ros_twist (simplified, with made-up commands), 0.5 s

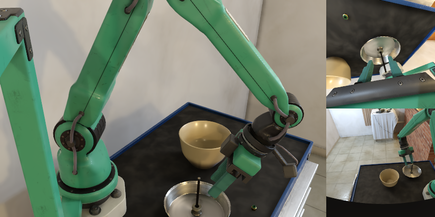R 277 -79 102, -48 14 -87, -40 -91 8, 42. Camera 72 -578 573, 15 87 -48, 99 -17 1

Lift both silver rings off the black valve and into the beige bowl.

twist: {linear: {x: -0.051, y: 0.014, z: -0.091}, angular: {x: 0.00, y: 0.00, z: -0.01}}
gripper: {position: 0.033}
